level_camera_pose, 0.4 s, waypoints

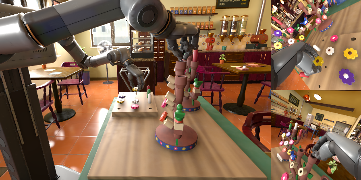R 147 46 489, 28 83 48, 83 -46 31, 0, tips 16 41 123, 24 51 125, 6 50 125, -13 41 61. L 2 263 838, 7 100 1, -76 5 65, 29, tips 16 -22 123, 26 -70 125, 6 -65 124, -13 -40 59. Base. Camera 369, -1 31 95, 100 2 0
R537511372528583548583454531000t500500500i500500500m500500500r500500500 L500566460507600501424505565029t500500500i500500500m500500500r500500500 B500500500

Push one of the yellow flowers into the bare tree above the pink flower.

Rt500501499i500498500m500499499r500500499 L505549449530595500436520574014t504471492i499516495m500512495r500499499
